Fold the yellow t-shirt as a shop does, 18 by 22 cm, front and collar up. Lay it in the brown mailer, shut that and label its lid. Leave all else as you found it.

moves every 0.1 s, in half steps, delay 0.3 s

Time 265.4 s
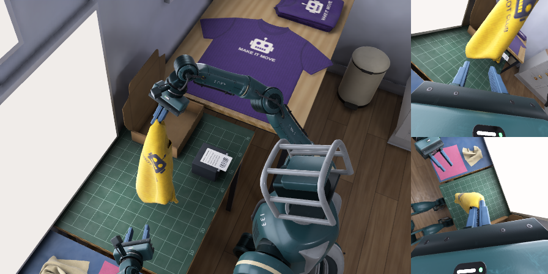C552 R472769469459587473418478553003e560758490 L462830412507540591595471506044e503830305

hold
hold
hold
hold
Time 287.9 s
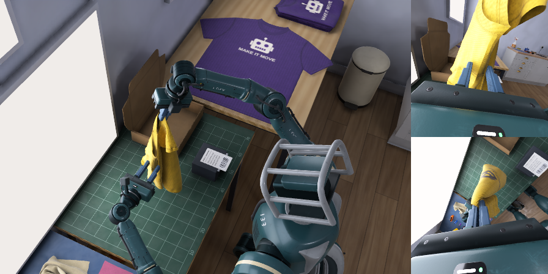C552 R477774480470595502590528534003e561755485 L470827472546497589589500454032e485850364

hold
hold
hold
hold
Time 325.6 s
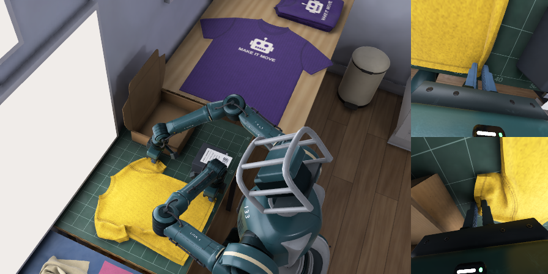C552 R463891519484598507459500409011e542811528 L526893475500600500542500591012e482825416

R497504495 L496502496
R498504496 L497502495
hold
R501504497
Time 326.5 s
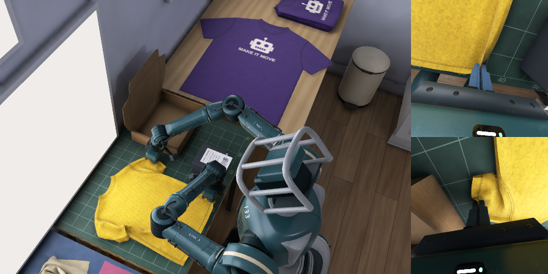C552 R463891517484598507459500409003e541811527 L525893474500600500542500591002e481824414

R496478491 L498492496
R494468487499500503500 L497488495
R490462480 L496486493
R491460478499500503500 L496486491
R488460472500500504500 L495484489
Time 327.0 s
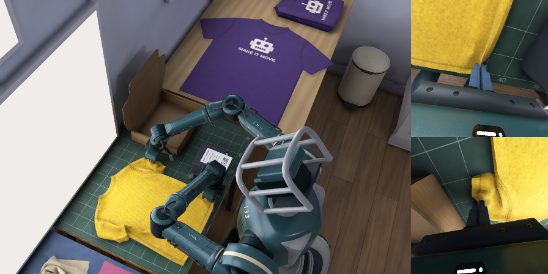C552 R462889516484598507459500409003e541810527 L525892473500600500542500591002e480824414

R485464470500502504500 L495484489
R482468464500500504500 L494486487
R481470462498500505500 L495490485
R482474460499500507500e487482484 L494492483
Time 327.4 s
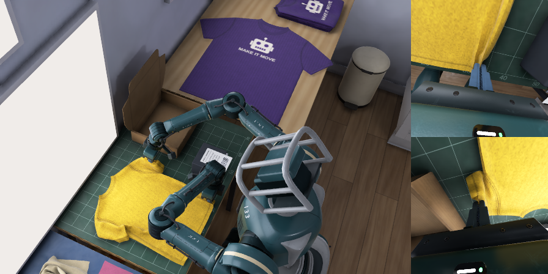C552 R460880512481598507459498409003e540806526 L524889471500600500542500591002e479822412

R481478458499500507500e487482482 L492492484
R479484454499500507500 L491492482
R478488455497500508500 L493492481
R479492454499502507500 L493496481
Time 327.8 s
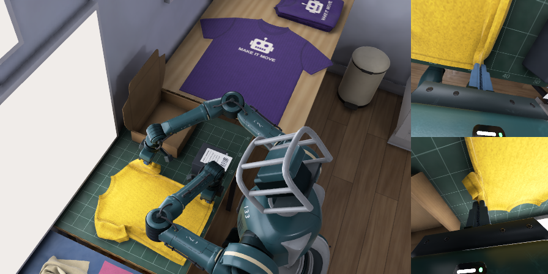C552 R457874504478597506459496409003e538802523 L523886468500600500542500591002e477821410

R479496453499502507500 L491498482
R479502453499500507500 L491500482
R478508455499500507500 L491502482
R479512454499500507500 L494502483
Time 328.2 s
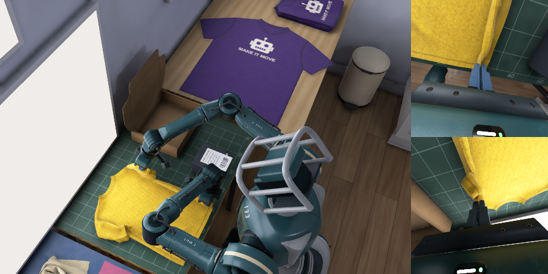C552 R452871494473596506458493409003e535801519 L521885465500600500542500591002e475820406

R480514456499500507500 L491504482
R481518458498500505500 L494506483
R483524462498500505500 L493508486
R484528463499500507500 L493508486
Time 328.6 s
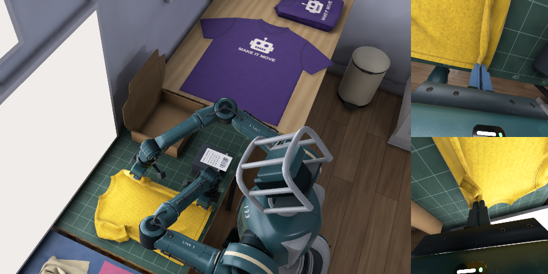C552 R448872485468595505458491410003e531802514 L519885461500600500542500591002e473820403

R486532467499500507500 L493510486
R486532471 L495510489
R488534477499500503500 L497510490
R492534479499500503500 L498510492
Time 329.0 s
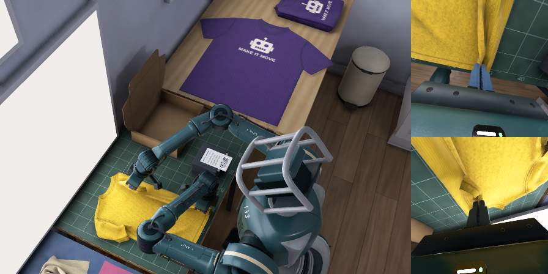C552 R444877476464593505459488410003e527805509 L518886458500600500542500591002e471821399

R494530483500500504500 L496510493
R495526489 L498508496
R497518495 L499506498
R499508498498500501500
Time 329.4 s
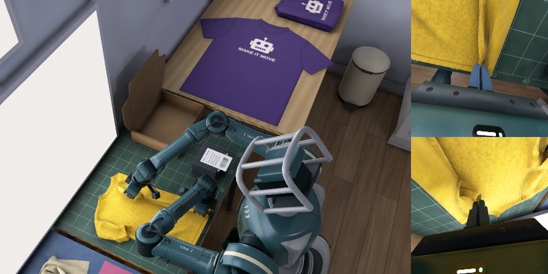C552 R442884471462592504459487410003e524809505 L517889455500600500542500591002e471822397

hold
R500500500
hold
hold
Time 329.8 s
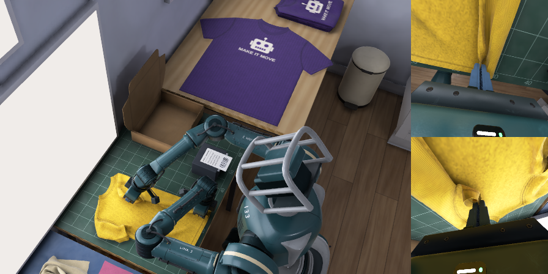C552 R441888469461592504459486410003e523812503 L517890455500600500542500591002e470822397

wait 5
R499500498500500500510 L498500496500500500510
R497500495500500500516 L496500493500500500516
R496500493 L496500491
R496500491500500500511 L496500493500500500511e497494495
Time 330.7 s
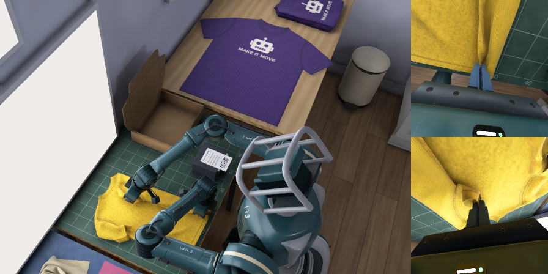C552 R441888469461592504459486410003e523812503 L517890455500600500542500591003e470822397

R496500491e494496487 L496500491e496492493
R495500489500500500503 L497498490500500500503
R493498486 L496498488
R493498481500500500503 L495500489500500500503
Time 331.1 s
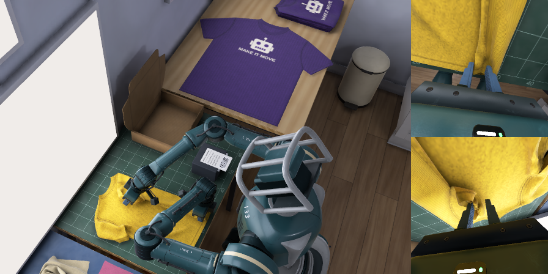C552 R440888468461592504459486410027e523812502 L516890453500600500542500591027e470822395

R491498482 L494500487
R492498484 L494498487
R497492490 L495490489
R500482496 L496484491
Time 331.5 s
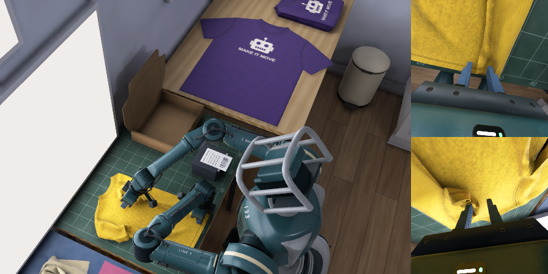C552 R439888465461592504459486410033e522812499 L515890451500600500542500591033e469821393

R501470497 L496474493
R501462497500500500503 L496468493500500500503
R503458496 L498464492
R505462497 L496466491
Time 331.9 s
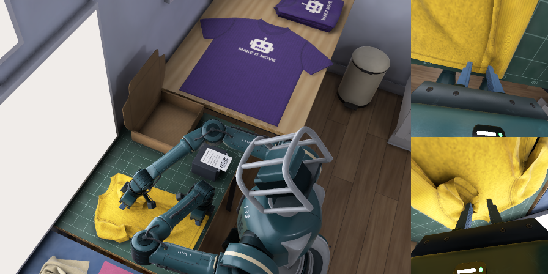C552 R438885463461592504459486410033e521811497 L514887449500600500542500591033e468820391

R511466499502500495500 L493468486
R515470504502500490500 L488472481
R523472506503500487500 L483474475
R530474512503500487503 L479474470499500498503
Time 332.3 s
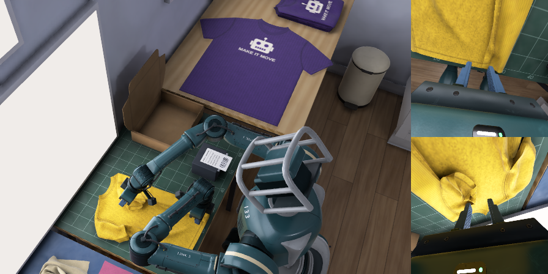C552 R439877462461592504459486410036e522806498 L513880447500600500542500591036e467816388

R538476514503498487500 L474474466
R546476520503498487500 L471476461500500500500
R552478523503500487500 L467476456e495478436
R555478526503500487500 L462476452
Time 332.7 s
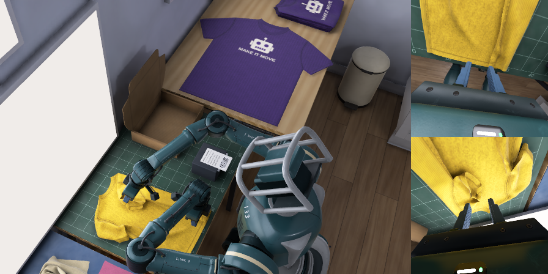C552 R445871464469595506458492410039e523802500 L509874441500600500542500591039e466813381

R561480528503500487500 L459478449
R560482526504500489500 L460480451
R538490517503500492500 L475488468
R515496508 L491496487
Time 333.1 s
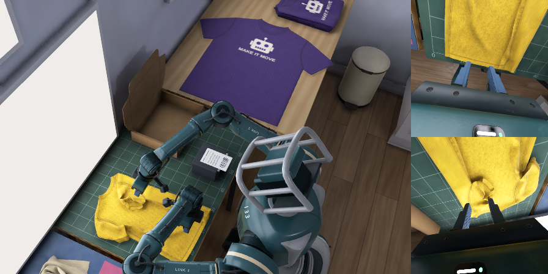C552 R456866469477597507459497409039e527797506 L502869432500600500542499591039e465809368

L499500498
hold
hold
R504502498 L493500495
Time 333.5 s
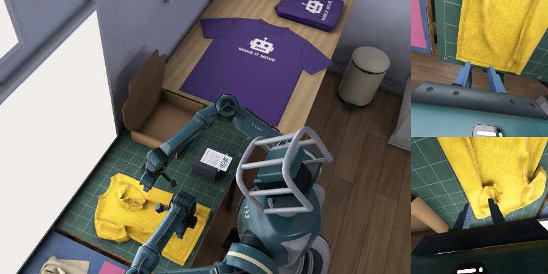C552 R462864472481598509459500409039e531794511 L497867426500600500542500591039e465808358

R513502498499500498500 L484498486
R520500499498500496500 L472496476501500502500
R525498496498500496500 L465494471502500504503
R530500494497500495500 L457494463
R534502492497500495500e508490507 L450494458500498504500
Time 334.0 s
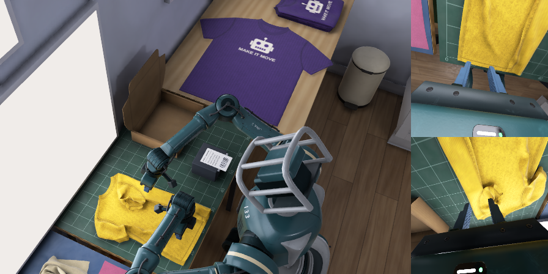C552 R464865472482598509459500409039e531793512 L496867425500600500542500591039e466808356

R539502489496500493500 L441494454500498504500
R545502487496500493500 L436496454502500504500
R546504484496500493500 L433496460503500505500
R545504482496500491500 L435496468503500505503
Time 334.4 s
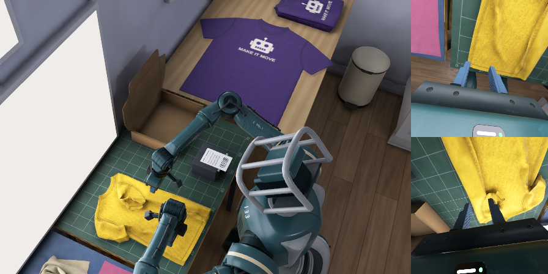C552 R470865471485599507459500409039e534792514 L487866418498600501541500591042e468809344

R542504481496500491500 L441498480501500506500
R541504479496500491500 L445498492501500506500
R539504476 L448500508e496492506
R537506470500500496500 L449502519502500504500
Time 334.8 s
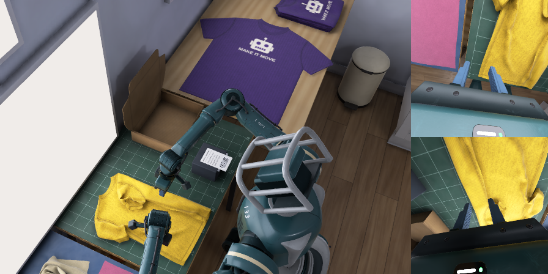C552 R479865467490599504459500409039e536791516 L473865409495600503541499591045e473810332

R532506462500500496500 L446504527502500504500
R529508450498500496500e486490476 L442506531502500504500
R526510440e479494466 L439506535502500504500
R521512434499500498500e473500460 L437508536500500504500
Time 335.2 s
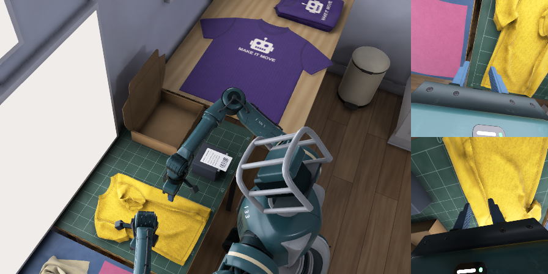C552 R487866462494600503459500409039e536791517 L462865410492600504541500591045e473809333

R518514424498500496500 L436512537500500504500
R514514421 L434514538502500504500
R512514420 L436514537502500504500
R507516420497500499500 L439516535503500505500
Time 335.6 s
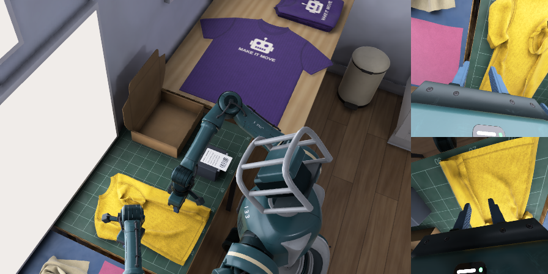C552 R493868450496600502459500409039e532790510 L450866418490599505541500591045e470810341

R506518423 L445518532
R504520427499500498500 L448518530502500504500e492502542
R501520430499500498500e478514437 L455518527502500504500
R498520438 L462518521503500505500
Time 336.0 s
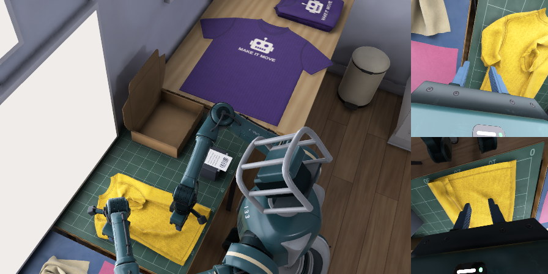C552 R495871434498600501459500409039e525792498 L436869425488599506542500591045e466812351

R496522448499500498500 L470520517
R496526457 L479524513
R496526466 L485524510
R496526473498500501500 L490524507
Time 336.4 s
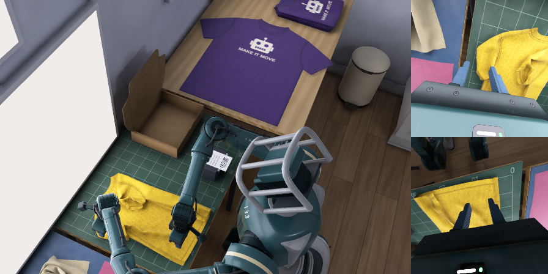C552 R496876419499600501459500409039e520795485 L427873431485599507542500591045e465813359

R496524479 L494524505
R496522484 L496520504
R496518488 L497516504
R496512493 L498512501
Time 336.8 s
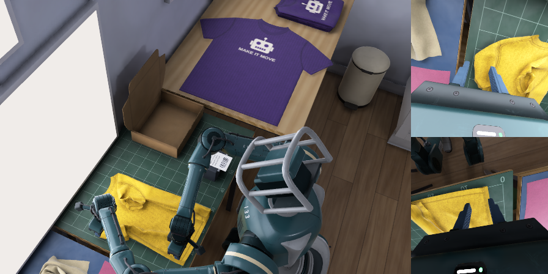C552 R495881412500600500459501409039e518800478 L423878433485599507541500591045e465816362

R498506496
hold
L500500500
hold
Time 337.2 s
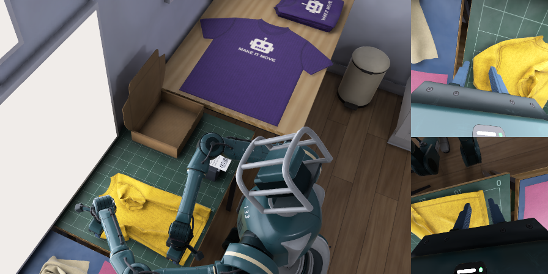C552 R494885409500600500459500409039e517803475 L422882434485599507542500591045e465817363

hold
R500506500 L500508500
R500512500 L500516500
R501516497 L499524498
R501516497e497518499 L499528498
R499518498e496528502 L499530498
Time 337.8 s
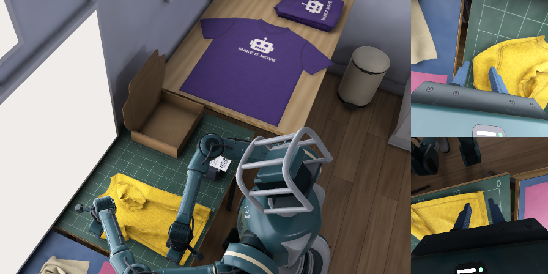C552 R494886409500600500459500409039e517803475 L422883434485599507541500591045e465818363

R500520500e497528504 L499530498
R500518500 L499526498
R500514500 L499522498
L500512500
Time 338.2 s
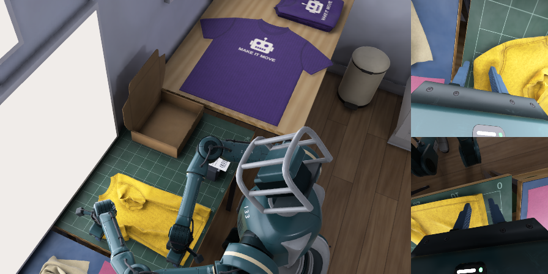C552 R494890408500600500458500409039e517807475 L422889434485599508541499591045e465820364

hold
hold
hold
hold
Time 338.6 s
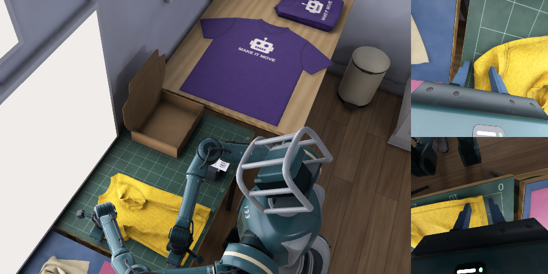C552 R494892408500600500458500409039e516809475 L422892434485598508541499591045e465822364

R501504502500500500494 L501502502498500501494
R502504504500500500487 L503502505498500501486
R503504505 L504502507
R503504505500500500490 L503504505500500500490
R504504507 L503502505
R503504505500500500494 L503502505500500500490
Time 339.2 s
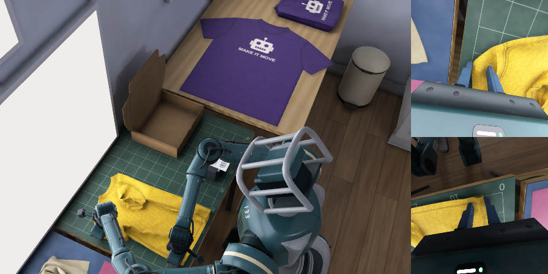C552 R494892409500600500458500409026e516809475 L423892435484598507542500591031e465822365

R504504507 L504502507500500500490
R503504505498500501496 L503504505500500500494
R504504507 L503504505
R502504508 L501502506
